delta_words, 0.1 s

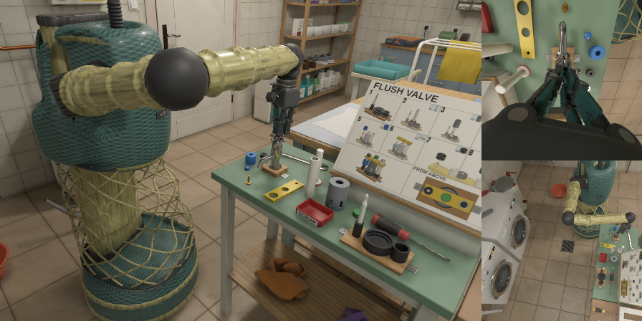R 152 424 995, 0 100 0, -46 0 89, 8. Camera 587, 2 48 88, 100 -3 0

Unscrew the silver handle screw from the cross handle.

R left 2 up 1 away 3 ccw 19 close 2
